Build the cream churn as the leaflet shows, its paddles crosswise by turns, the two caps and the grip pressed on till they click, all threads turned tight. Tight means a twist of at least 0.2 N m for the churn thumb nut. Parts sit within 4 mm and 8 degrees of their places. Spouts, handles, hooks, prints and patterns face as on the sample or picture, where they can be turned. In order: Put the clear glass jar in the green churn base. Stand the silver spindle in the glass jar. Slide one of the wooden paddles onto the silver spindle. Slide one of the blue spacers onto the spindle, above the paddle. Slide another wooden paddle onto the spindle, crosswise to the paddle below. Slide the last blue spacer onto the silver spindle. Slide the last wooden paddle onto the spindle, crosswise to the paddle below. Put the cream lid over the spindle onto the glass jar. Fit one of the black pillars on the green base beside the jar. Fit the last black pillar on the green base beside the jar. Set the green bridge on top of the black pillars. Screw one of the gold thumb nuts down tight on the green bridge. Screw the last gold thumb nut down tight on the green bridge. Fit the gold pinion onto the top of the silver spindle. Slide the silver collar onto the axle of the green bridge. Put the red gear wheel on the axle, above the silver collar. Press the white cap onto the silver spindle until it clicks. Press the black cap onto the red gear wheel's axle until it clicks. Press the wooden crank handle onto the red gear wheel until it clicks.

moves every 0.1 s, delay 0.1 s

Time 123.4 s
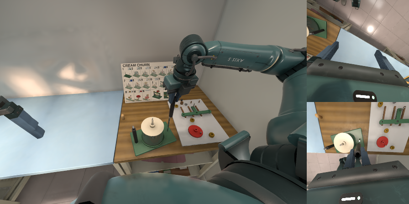C541 R523572337492598519594501535018e601528317 L421555279500600501409501458110e372521224

hold
R500500500
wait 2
R500503506
R500506511
R500506512
R500505508
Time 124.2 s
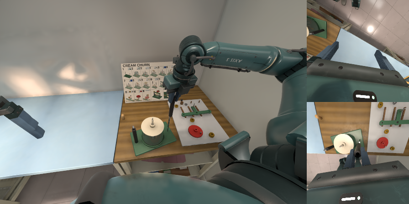C541 R523573338492598519594501535018e601528317 L421556279500600501409501458110e373521224

R500507503
R500510501
R500512500
R500515500
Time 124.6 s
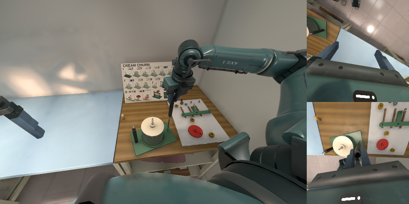C541 R523576341492598519594501535018e600529317 L421556279500600501409501458110e373521224

R500523500e501504500
R501531500e501506500
R501536500
R500538499
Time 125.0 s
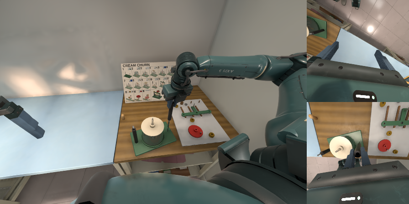C541 R523586341492598519594500535018e601531318 L421556279500600501409501458110e373521224

R500538499
R500537500
R500534500
R500530500
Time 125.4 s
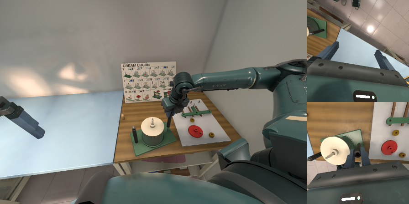C541 R523600341493598520594500534018e600537319 L421556279500600501409501458110e373521224

R500522499
R500514499
R500507500
hold
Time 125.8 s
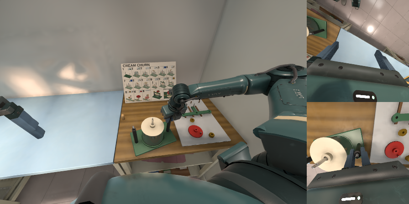C541 R523612341493598520594500534018e599540320 L421556279500600501409501458110e373521224

hold
hold
R501501500500500500510
R501501500500500500509
hold
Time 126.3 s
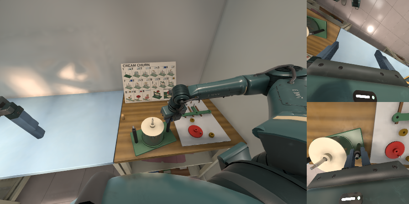C541 R523612341493598520594500534020e599540320 L421556279500600501409501458110e373521224

R500499500
hold
hold
hold
